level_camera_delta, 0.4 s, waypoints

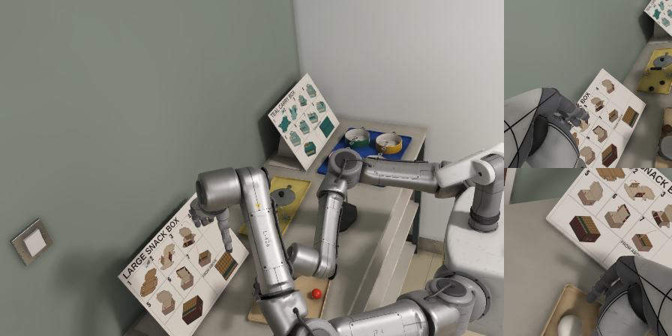R -116 1131 916, 0 100 0, -92 0 40, 38, tips 12 14 134, 16 88 136, 7 47 80, -10 43 71. L -195 744 829, 0 100 1, 53 0 -85, 104, tips 9 10 133, 25 -112 135, 6 -113 135, -11 -113 131. Base. Camera 1995, -9 56 82, 99 15 0

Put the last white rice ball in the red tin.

R501536499500500500481t503513500i500484499m500500500r500500499 L500500500 B500500500
